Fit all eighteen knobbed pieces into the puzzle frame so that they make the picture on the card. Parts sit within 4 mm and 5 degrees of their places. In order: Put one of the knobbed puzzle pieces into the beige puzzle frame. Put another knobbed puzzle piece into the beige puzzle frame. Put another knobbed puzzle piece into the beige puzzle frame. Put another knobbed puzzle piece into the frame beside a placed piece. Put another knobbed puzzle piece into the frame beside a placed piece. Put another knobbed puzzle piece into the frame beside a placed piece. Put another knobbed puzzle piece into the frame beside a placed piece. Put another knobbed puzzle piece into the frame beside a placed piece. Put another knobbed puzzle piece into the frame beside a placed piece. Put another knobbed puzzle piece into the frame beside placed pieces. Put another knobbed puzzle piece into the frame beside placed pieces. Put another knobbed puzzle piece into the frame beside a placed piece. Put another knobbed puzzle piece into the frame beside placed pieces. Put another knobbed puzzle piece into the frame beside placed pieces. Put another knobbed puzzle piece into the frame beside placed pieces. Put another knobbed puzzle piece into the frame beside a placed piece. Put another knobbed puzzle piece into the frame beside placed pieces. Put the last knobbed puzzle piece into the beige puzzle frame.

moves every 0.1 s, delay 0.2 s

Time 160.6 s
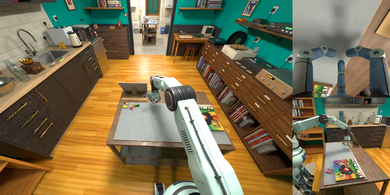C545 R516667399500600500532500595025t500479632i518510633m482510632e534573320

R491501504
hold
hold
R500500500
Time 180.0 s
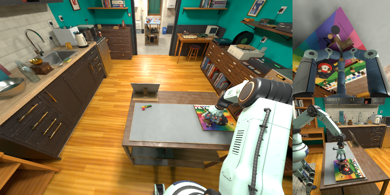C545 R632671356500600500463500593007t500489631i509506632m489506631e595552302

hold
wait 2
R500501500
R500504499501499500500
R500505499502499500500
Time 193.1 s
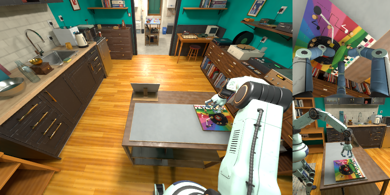C545 R637650368500600501497499600033t500475632i521513632m479512633e594550301

R492473465
R493484469498500500500
R494492474
R496497483
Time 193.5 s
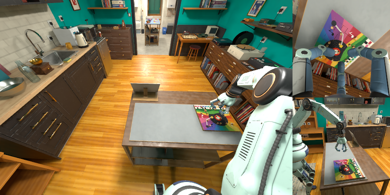C545 R634638354500600501497499600033t500475632i521513632m479512633e589534290

R499499492
R500500498
hold
hold
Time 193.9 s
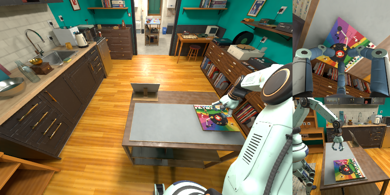C545 R633637349500600500497500600033t500475632i521513632m479512633e588531288

hold
hold
hold
hold
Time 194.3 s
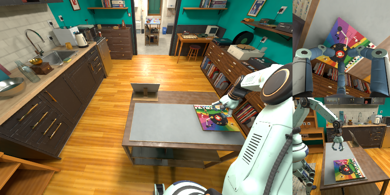C545 R633637349500600500497500600033t500475632i521513632m479512633e588531288

hold
hold
hold
hold
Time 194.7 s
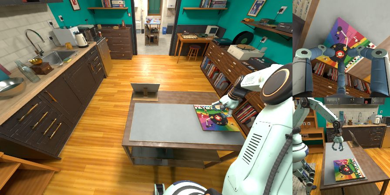C545 R633637349500600500497500600033t500475632i521513632m479512633e588531288

done
